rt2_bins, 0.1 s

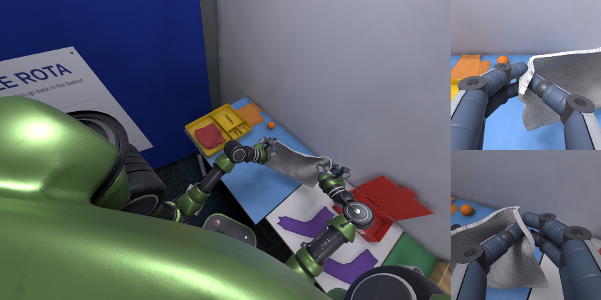R 525 -274 327, 91 -7 -41, -6 -100 4, 0, tips 0 -8 145, 12 5 147, -12 5 148. L 530 -15 327, 87 -27 -41, -38 -90 -22, 0, tips 0 6 145, 12 -6 146, -12 -7 143. Base. Camera 93 27 933, 45 21 -87, 42 -91 0

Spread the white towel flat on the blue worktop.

0 127 139 125 127 130 129 254 128 128 128 128 128 128 128 128 128 126 140 125 126 131 134 255 128 128 128 128 128 128 128 128 128 128 128 128
